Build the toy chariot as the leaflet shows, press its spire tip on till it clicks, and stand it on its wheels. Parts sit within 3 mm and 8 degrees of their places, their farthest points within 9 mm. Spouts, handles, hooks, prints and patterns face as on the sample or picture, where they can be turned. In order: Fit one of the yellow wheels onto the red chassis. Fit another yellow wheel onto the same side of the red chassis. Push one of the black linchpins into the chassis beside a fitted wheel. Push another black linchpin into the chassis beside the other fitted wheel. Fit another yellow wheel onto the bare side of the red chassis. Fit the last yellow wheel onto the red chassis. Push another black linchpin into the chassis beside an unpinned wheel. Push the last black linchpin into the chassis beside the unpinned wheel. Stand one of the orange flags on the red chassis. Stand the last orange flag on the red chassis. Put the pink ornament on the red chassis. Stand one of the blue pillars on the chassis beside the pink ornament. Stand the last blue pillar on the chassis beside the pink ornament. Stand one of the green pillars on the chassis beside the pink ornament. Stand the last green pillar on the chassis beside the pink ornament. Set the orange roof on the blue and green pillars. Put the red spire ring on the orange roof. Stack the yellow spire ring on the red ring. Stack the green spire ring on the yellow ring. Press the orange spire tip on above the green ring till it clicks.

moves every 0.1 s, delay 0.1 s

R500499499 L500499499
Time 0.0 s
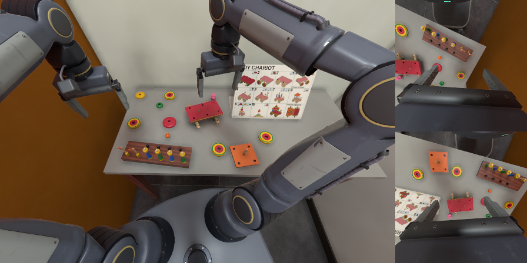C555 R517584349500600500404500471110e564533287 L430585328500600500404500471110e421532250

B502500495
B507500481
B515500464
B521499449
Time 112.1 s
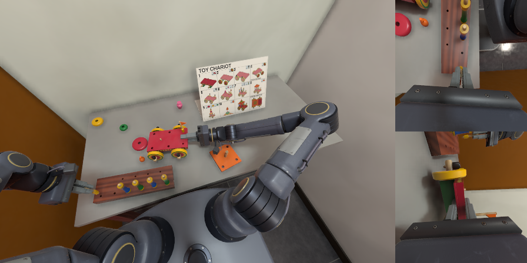C555 R480648343401514496486401500017e599593327 L404637284525597504513501401005e417534225

L522490513506526504500e496502496
L525494516506530505500e498499504
L527496517506532505500
L528496518506533504500
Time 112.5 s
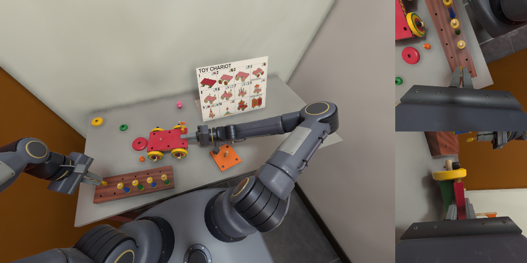C555 R480648343401514496486401500017e599593327 L414633290520598503473509404005e415535221

L528497517506532504500
L527497517505532504500
L527496518505534504500
L528496518505534504500
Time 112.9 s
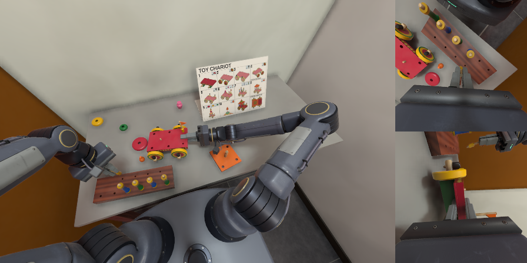C555 R480648343401514496486401500017e599593327 L426632298514599502430512430005e416533228

L527497517504533504500
L527497517503532505500
L527496517503532505500
L527496517502533504500
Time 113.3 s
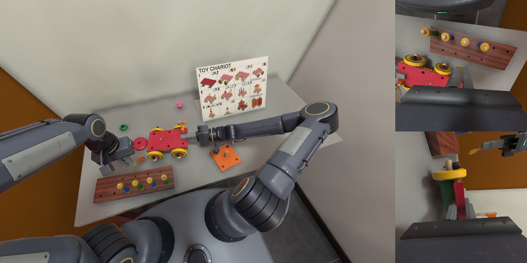C555 R480648343401514496486401500017e598593327 L438630306508600502404508473005e421531238

L526497517502533503500
L527497518501534504500
L527496517501534504500
L527496517501534504500
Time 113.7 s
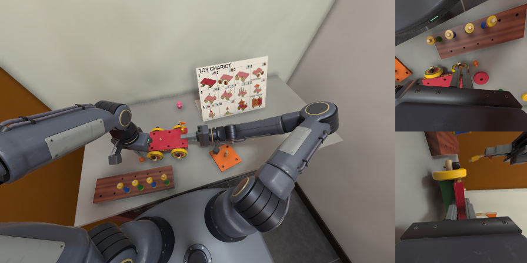C555 R480648343401514496486401500017e599593327 L450629314503600501403502524005e427530248

L526496517500532504500e519500522
L527496518499533504500e521502524
L527497517499533503500
L527497517499534503500
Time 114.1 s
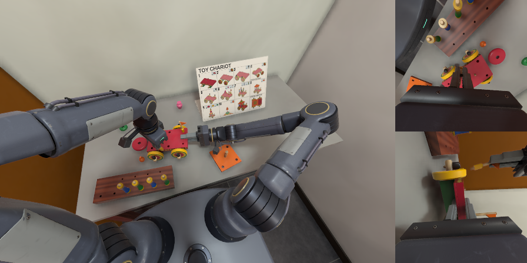C555 R480648343401514496486401500017e598593327 L460628321497600500422498562005e435530258

L526496517498534504500
L525497517497532504500
L525498516497531503500
L522501514498527502500
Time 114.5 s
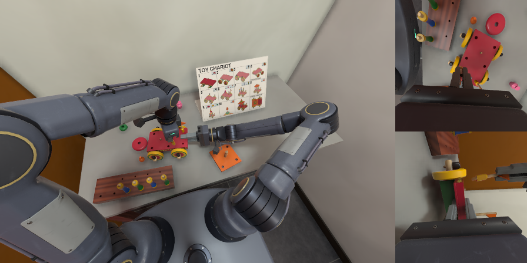C555 R480648343401514496486401500017e598593327 L471627329491600499462497593005e442533268

L517503510499521502500
L511505506499514502500
L506505503499507501500
L502503501500503500500
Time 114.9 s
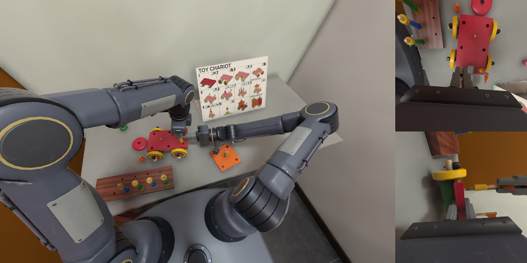C555 R480648343401514496486401500017e598593327 L480628334487599499496500600005e447536275

L500501499
hold
hold
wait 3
L499499498
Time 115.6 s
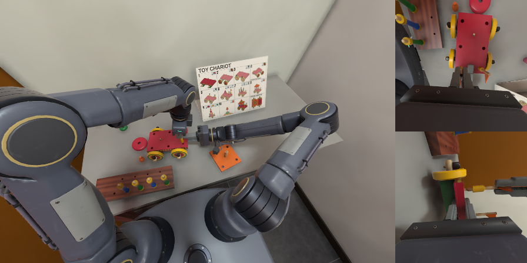C555 R480648343401514496486401500017e598593327 L480629334488599500497500600005e448536276

hold
hold
hold
L499500499
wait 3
L499500499
L499502499500499500500
L500504499
L500505499
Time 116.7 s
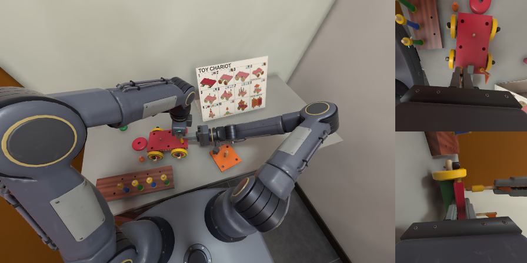C555 R480648343401514496486401500017e598593327 L480629334488599500497500600005e448536276

L500505499
L500505498
L500505498
L500505499
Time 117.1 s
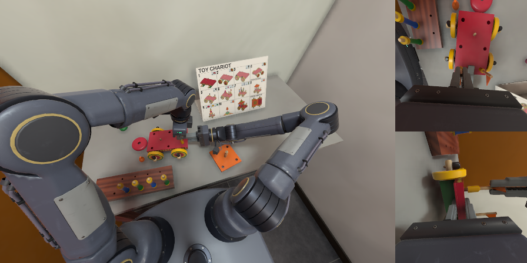C555 R480648343401514496486401500017e598593327 L480632334488599500496500600005e448537277

L500505499
L500506499
L500506498
L500506498
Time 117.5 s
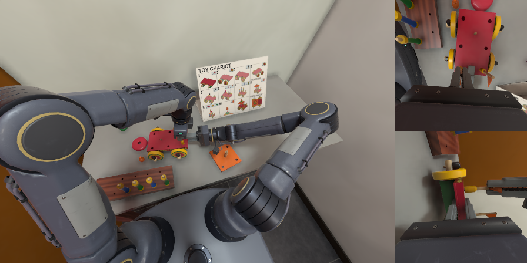C555 R480648343401514496486401499017e598593327 L481634334488599499496500600005e449537278

L499506498
L499506499
hold
hold
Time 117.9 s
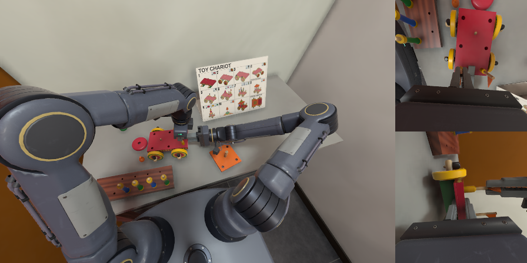C555 R480649343401514496487401499017e598594327 L481634334488599500496500600005e449538278

hold
L499502498500500500513
L499500498
L499500499
hold
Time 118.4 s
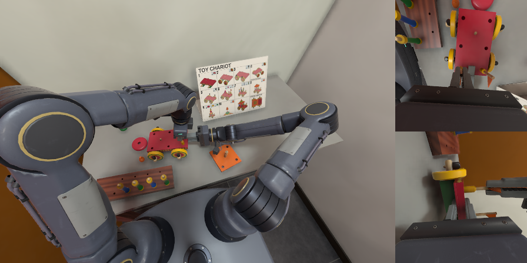C555 R480648343401514496486401499017e598593327 L481634334488599499496500600005e449537278

hold
L499498498
L499494498
L498489498
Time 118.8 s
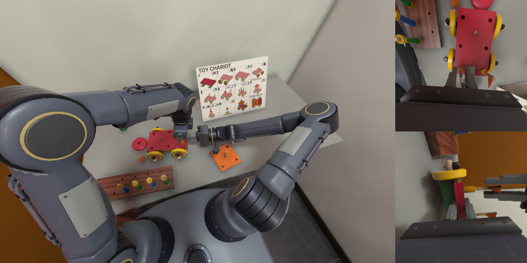C555 R480648342401514496486401500017e598593327 L481634334488599499496500600018e449538278

L497481498
R500499499500500500540 L494475497500500500520
R500499499500500500540 L488475491500501500500
R499498499500500501540 L480480483500501499500
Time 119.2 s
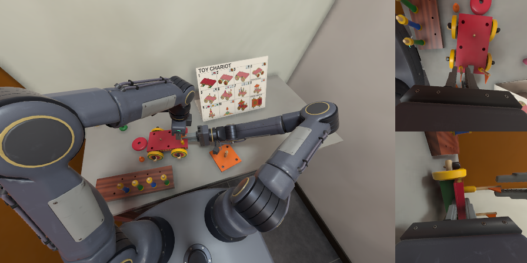C555 R480648343401515496485401500017e598592327 L479627334488599499496500600018e447536275

R499499499500500501540 L470490473500502498500
R499499499500500501540 L461499465500502497500
R500499499500500500540 L456506460500502497500
R500499499 L454510457500502497500
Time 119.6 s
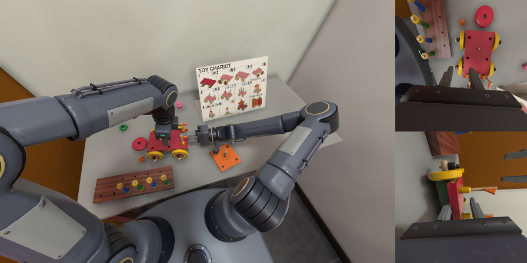C555 R480648343401514496486401499049e598593327 L467622324490600500499500600038e435532263

L455510457500503497500
L454510456499503497500
R503500499 L453511456499502497500
R508499499 L456511458500502497500
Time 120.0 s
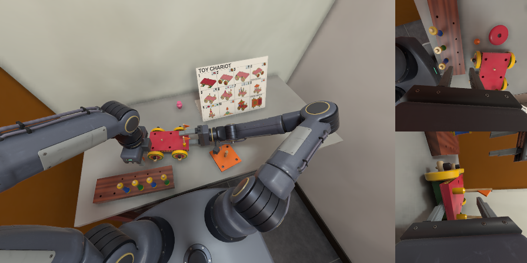C555 R480648343401515496485401499074e598592327 L447627305495600500503500600038e421531243

R517498500 L462512463500502498500
R525496500500500500477 L469512470500502498500
R528487501 L479511480
R525476501 L488508488499501500500
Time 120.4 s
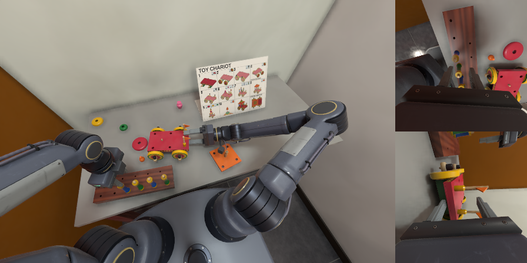C555 R487647343401515496485401500074e601588323 L431633290500600501506499600038e416534224

R517463501 L495504495
R509453503501500498500
R498456511502500493500
R490466521504500487500
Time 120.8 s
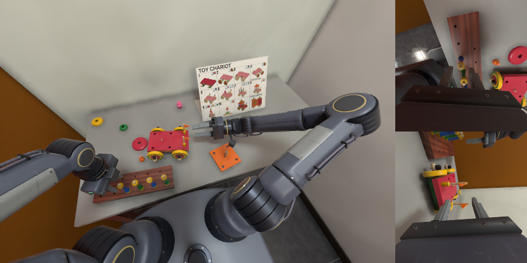C555 R495632344401516496484401499051e599570312 L428635287500600500507500600038e416534222

R485482534506501479500
R482495543507501474500
R480502548508501471500e457480515
R481507549509502471500e456488520
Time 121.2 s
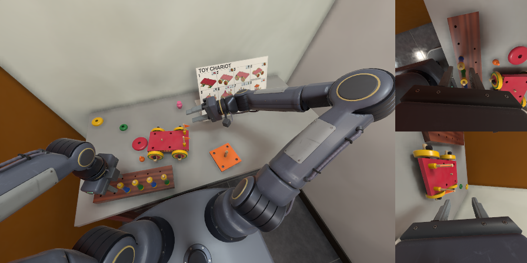C555 R490624358410544499456411492051e584552310 L428635287500600500507500600038e416534223

R482511551509502471500
R482515552509502469500
R483519552509502468500
R483522553509502468500
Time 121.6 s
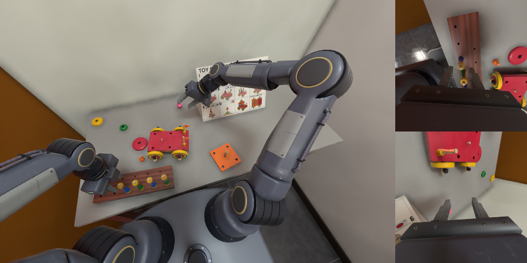C555 R482628380438578508422440483051e562549320 L428635287500600500507500600038e416534222

R484527551509502469500
R486532548509501470500
R490534538507501476500
R493534525505501483500
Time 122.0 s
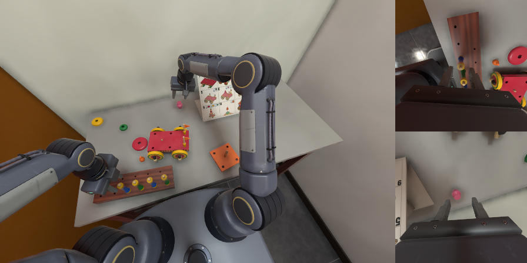C555 R475638403478595520404482480051e531557331 L428635287500600500507500600038e416534222

R498530514503501490500
R500524505501500496500
R501514501
R502507499500500499500
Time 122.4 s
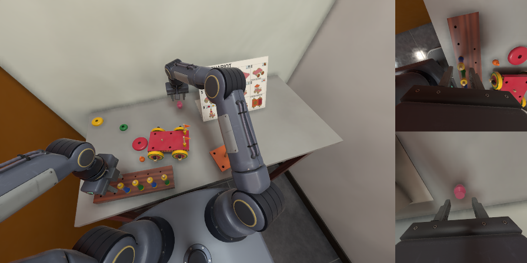C555 R472650411494597525402499481051e519567336 L428635287500600500507500600038e416535222

hold
hold
hold
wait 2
R501500499 L502500500
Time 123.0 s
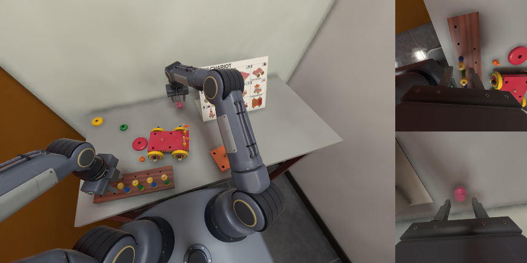C555 R473652411495597525402500481051e518568336 L428635287500600500507500600038e416534222

R502500499
hold
hold
hold
R501502500 L500502499
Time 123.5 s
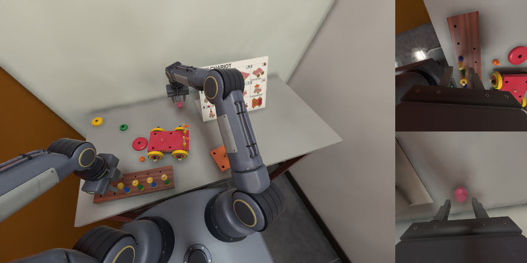C555 R473652411495597525402500481051e518568336 L429635287500600500507500600038e416534222

R501505500 L500505499
R501511500 L501510498
R502515499 L501514498501500500500
R502516499501500501500 L500515499
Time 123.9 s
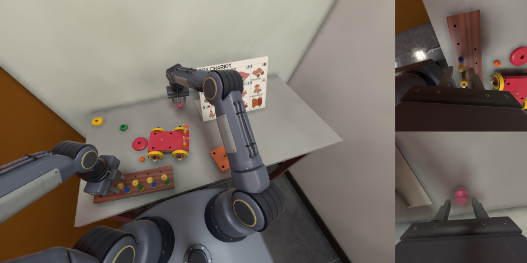C555 R473656411495597525402500481051e518569337 L428639287500600500506500600038e416534224

R501514499 L500513499
R501510499 L501509499
R500505499 L501505500
R500501499
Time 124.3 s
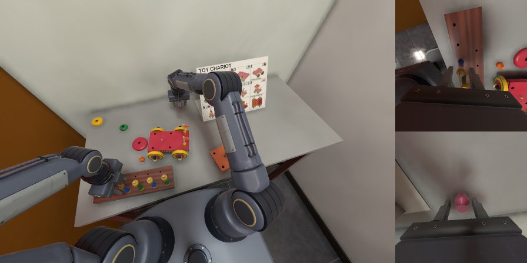C555 R473662411494596526402500481051e518571338 L428644287500600500506500600038e417533229

hold
hold
R500499499500500500470 L500499499500500500462
hold
hold
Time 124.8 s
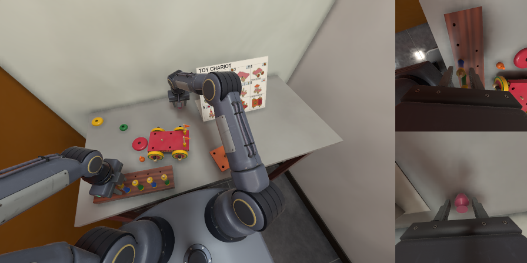C555 R473662411494596526402500481051e517571338 L428644287500600500506500600038e417533230

hold
hold
hold
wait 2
R501496498
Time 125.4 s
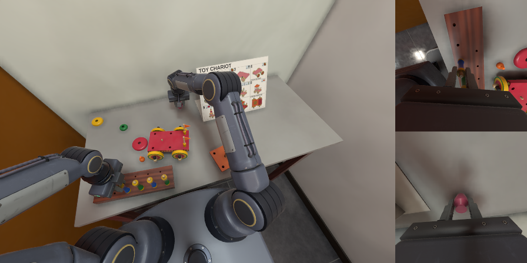C555 R473662411495596526402500481033e517571338 L428644287500600500506500600019e417533230

R500491495500499500500
R498482487
R496475478500499500500
R494470469500498500500
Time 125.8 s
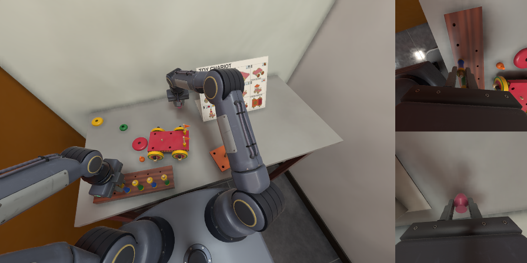C555 R472657407494596526402500480033e518567336 L428644287500600500506500600019e417533229

R491467461
R490467455500498500500
R491471453500498500500
R490476450499498500500
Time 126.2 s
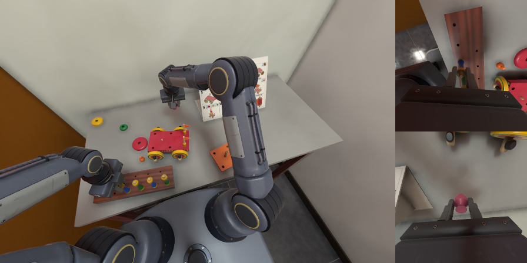C555 R468643390493596526403499477033e520553325 L428644287500600500506500600019e417533230

R489480448499497499500
R489486447
R489492446500498500500
R488499445500498501500e503487479
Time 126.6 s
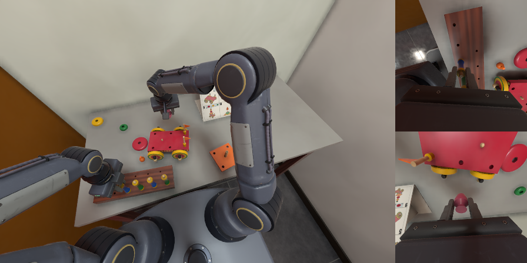C555 R463636368493596526404500474033e522543312 L428644287500600500506500600019e417533230

R489504448500497500500e500491483
R491509457e494494486
R493512466499499500500e492497489
R496511478
